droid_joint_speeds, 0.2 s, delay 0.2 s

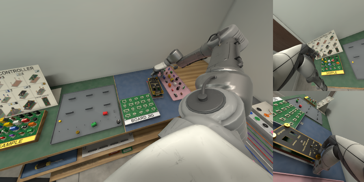R joints 57 90 -111 71 1 44 65, 520 -614 59, 1 -1 -100, 66 75 0, 14, tips 16 29 122, 18 72 123, 7 47 80, -11 43 71. L joints 51 73 -16 127 73 -100 54, 579 344 418, 0 0 -100, -100 0 0, 104, tips 9 10 133, 25 -112 135, 6 -113 135, -11 -113 131. Torso joints 825. Base. Head -39 48. Camera 115 -51 642, 51 -42 -75, -63 -77 0

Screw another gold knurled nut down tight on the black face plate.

[0.18, -0.66, -0.32, -1.15, -0.54, 1.38, -1.32, 0.87, 0.000, 0.000, 0.000, 0.000, 0.000, 0.000, 0.000, 0.000, 0.000, 0.000, 0.000, 0.000, -0.01, 0.00, 0.01, 0.01, 0.00, 0.01, 0.00, 0.00, 0.000, 0.000, 0.000, 0.000, 0.000, 0.000, 0.000, 0.000, 0.000, 0.000, 0.000, 0.000, 0.004, 0.000, 0.000, 0.00, 0.00, 0.00]
